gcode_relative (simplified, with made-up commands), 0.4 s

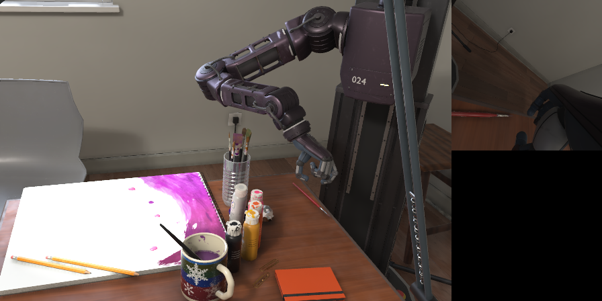R 345 -45 72, 28 9 -96, -20 98 3, 16, tips 14 20 90, 14 59 92, 6 37 62, -8 34 55, -18 33 50. Camera 1224 195 572, -79 -43 -43, -49 87 4

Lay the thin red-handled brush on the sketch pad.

G91 G1 X-22.8 Y-2.4 Z-46.1 A-2.2 B4.1 C8.1 S16.4
